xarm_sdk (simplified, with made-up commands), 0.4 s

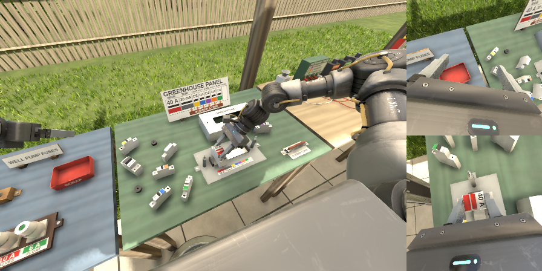R 439 -217 944, -4 64 -77, 100 7 0, 44. L 590 314 1105, 56 -31 -77, -47 -88 0, 110. Base. Head -20 49. Camera 124 -27 1455, 62 -23 -75, -35 -94 0
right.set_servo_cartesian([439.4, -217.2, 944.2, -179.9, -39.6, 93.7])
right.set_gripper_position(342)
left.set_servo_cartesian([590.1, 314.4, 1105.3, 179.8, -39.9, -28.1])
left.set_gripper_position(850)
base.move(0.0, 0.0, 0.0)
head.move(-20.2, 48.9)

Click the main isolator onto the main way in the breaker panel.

right.set_servo_cartesian([439.0, -209.3, 941.4, -180.2, -38.9, 93.9])
right.set_gripper_position(266)
left.set_servo_cartesian([590.0, 314.5, 1105.4, 179.8, -39.9, -28.1])
